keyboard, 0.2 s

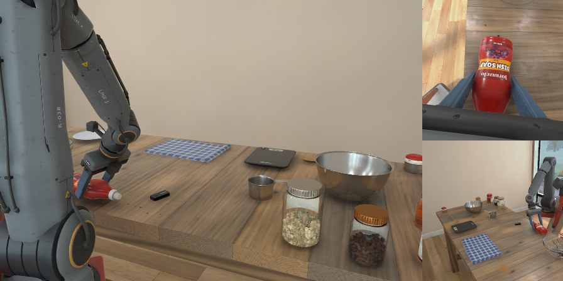R -367 403 917, -50 79 34, 56 0 83, 77. Camera 435, 0 27 96, 100 1 0

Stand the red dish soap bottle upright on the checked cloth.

> d14 r31 w21 i2 q4 l4 x10
